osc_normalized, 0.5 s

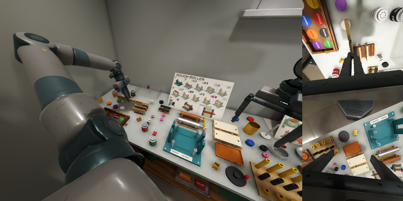R 575 32 266, 0 0 -100, 0 100 0, 128. L 325 681 125, 15 -23 -96, 85 53 1, 7. Base. Head 55 38. Camera 104 73 606, 45 64 -62, 82 -58 0

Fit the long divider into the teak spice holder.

[0.000, 0.000, 0.000, 0.000, 0.000, 0.000, -1.00, -0.717, 0.023, -0.031, -0.014, -0.007, -0.039, 1.00, 0.000, 0.000, 0.000, 0.000, 0.000]
